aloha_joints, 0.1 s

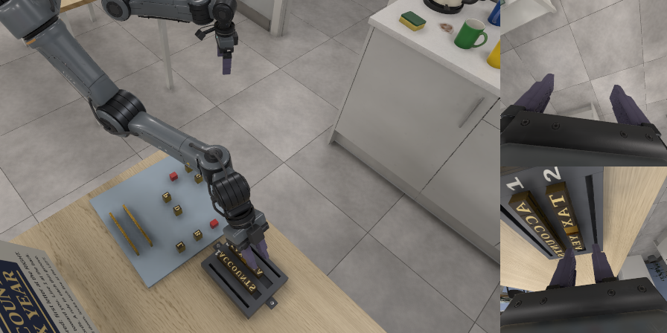R joints 28 18 42 63 30 -61 -17, 488 -739 74, 25 -45 -85, 87 49 0, 29. L joints 27 -12 -22 72 1 -102 23, 546 18 75, 0 0 -100, 0 100 0, 94. Torso joints 527. Base. Camera 329 -1063 932, 19 56 -80, 97 -23 7
[0.478, -0.203, -0.381, 1.260, 0.023, -1.777, 0.407, 1.00, 0.494, 0.314, 0.726, 1.104, 0.532, -1.073, -0.296, 0.31, 0.527, 0.000, 0.000, 0.000]

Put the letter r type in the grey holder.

[0.478, -0.203, -0.381, 1.260, 0.023, -1.777, 0.407, 1.00, 0.394, 0.224, 0.656, 1.289, 0.640, -1.111, -0.298, 0.39, 0.527, 0.000, 0.000, 0.000]
